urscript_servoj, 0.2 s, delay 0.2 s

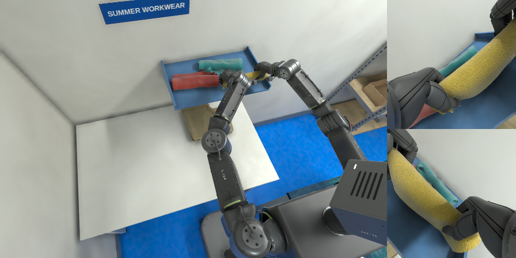R joints 70 27 -50 62 52 -59 15, 738 -188 431, 16 11 -98, 97 18 18, 4, tips 15 26 105, 17 43 106, 7 43 106, -11 40 103, -23 39 92. L joints 80 0 -68 48 36 -63 49, 730 -25 431, 17 -6 -98, -99 2 -17, 5, tips 12 -24 105, 19 -43 106, 2 -41 106, -11 -39 102, -24 -40 92. Torso joints 941. Base. Camera 141 382 1214, 43 -18 -88, -29 -95 6
servoj([1.2205, 0.4692, -0.8747, 1.0777, 0.9006, -1.0295, 0.2692]) # right
rq_move(241) # right
set_thumb([0.015, 0.026, 0.105]) # right
set_index([0.017, 0.043, 0.106]) # right
set_middle([0.007, 0.043, 0.106]) # right
set_ring([-0.011, 0.040, 0.103]) # right
set_little([-0.023, 0.039, 0.092]) # right
servoj([1.3879, 0.0018, -1.1821, 0.8413, 0.6221, -1.1015, 0.8545]) # left
rq_move(238) # left
set_thumb([0.012, -0.024, 0.105]) # left
set_index([0.019, -0.043, 0.106]) # left
set_middle([0.002, -0.041, 0.106]) # left
set_ring([-0.011, -0.039, 0.102]) # left
set_little([-0.024, -0.040, 0.092]) # left
set_torso([0.941])
set_base([0.000, 0.000, 0.0000])

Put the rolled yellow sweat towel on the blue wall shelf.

servoj([1.1711, 0.5126, -0.8819, 1.1793, 0.8969, -1.0842, 0.3246]) # right
rq_move(255) # right
set_thumb([0.016, 0.055, 0.093]) # right
set_index([0.017, 0.029, 0.098]) # right
set_middle([0.004, 0.032, 0.101]) # right
set_ring([-0.011, 0.039, 0.102]) # right
servoj([1.3523, 0.0526, -1.2066, 0.9630, 0.6470, -1.1754, 0.9017]) # left
rq_move(254) # left
set_thumb([0.016, -0.055, 0.093]) # left
set_index([0.015, -0.025, 0.097]) # left
set_middle([0.005, -0.031, 0.101]) # left
set_little([-0.023, -0.041, 0.092]) # left
set_base([0.000, 0.000, -0.0003])
